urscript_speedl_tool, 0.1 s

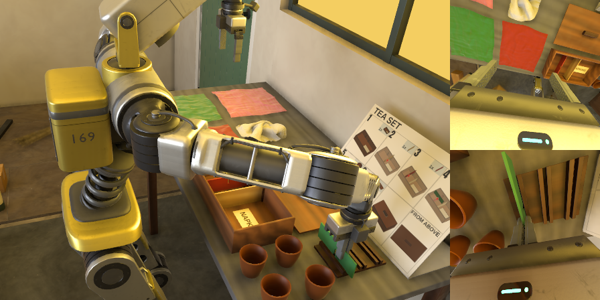R 341 751 743, 0 100 -1, 93 0 36, 3. L 43 451 1295, 0 100 0, 37 0 -93, 110. Base. Camera 803, 4 53 84, 100 -7 0

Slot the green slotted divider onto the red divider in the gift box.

speedl(in_tool([-0.002, -0.002, -0.074, 0.00, 0.00, 0.00]), a=5) # right
rq_move(255) # right
speedl(in_tool([0.000, 0.000, 0.000, 0.00, 0.00, 0.00]), a=5) # left
rq_move(0) # left
set_base([0.000, 0.000, 0.00])
